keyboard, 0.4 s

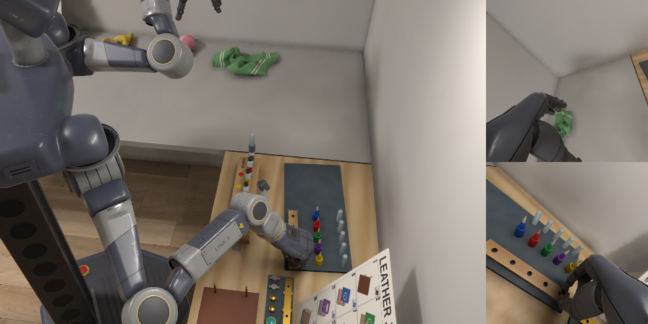R 130 1009 642, 0 100 0, 100 0 -6, 0, tips 15 36 124, 17 58 125, 7 44 65, -10 41 58, -21 40 53. L -125 660 1224, 0 100 0, -91 0 -40, 96, tips 15 12 123, 21 -106 124, 4 -106 125, -13 -107 122, -28 -104 102. Base. Camera 1041, 0 72 69, 100 0 0

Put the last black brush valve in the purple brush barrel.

R> a1 r7 w2 middle 0 1 -2 ring -1 1 -1 little 0 1 -1
